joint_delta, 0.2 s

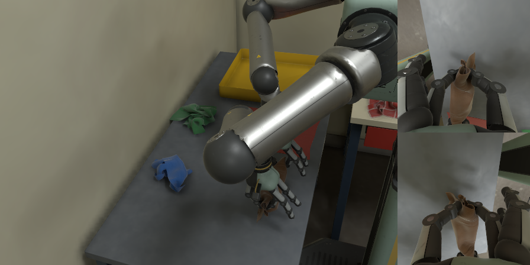R joints 75 -2 -114 106 -69 -14 18, 266 55 85, -12 0 -99, -99 1 12, 2, tips 0 -12 144, 23 78 145, 0 8 146, -23 77 145. L joints 68 54 -109 129 -70 -27 -19, 269 233 86, -12 0 -99, 99 -1 -12, 1, tips 0 14 144, 23 -77 145, 0 -5 147, -23 -88 141. Torso joints 871. Base. Camera 96 1051 998, 32 -72 -61, -93 -35 -7

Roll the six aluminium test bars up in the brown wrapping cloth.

R492480498504500501518498t500528483i500500500m500459469r500501500 L490526491525503485501499t500470483i500500500m500542465r500498499 B500500500
